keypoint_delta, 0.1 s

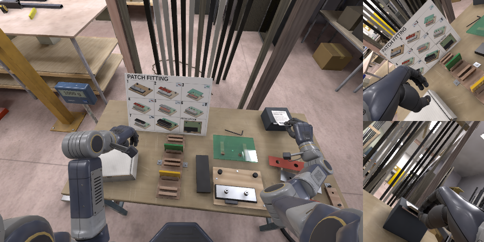R 517 644 473, 3 62 79, 2 -79 62, 0, tips 15 41 123, 21 53 125, 4 53 125, -13 49 122, -27 50 109. L -191 550 301, -1 100 0, -25 0 -97, 19, tips 15 -30 124, 24 -64 125, 6 -65 125, -10 -40 66, -22 -39 59. Base. Head 0 52. Camera 1560, 0 79 61, 100 0 0

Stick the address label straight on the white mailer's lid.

R500475496500501499500501499t502513495i500491496m500496498r501496498l500501500 L500500499498499495501499504t500500500i500500500m500500499r500500499l501500500 B500500500
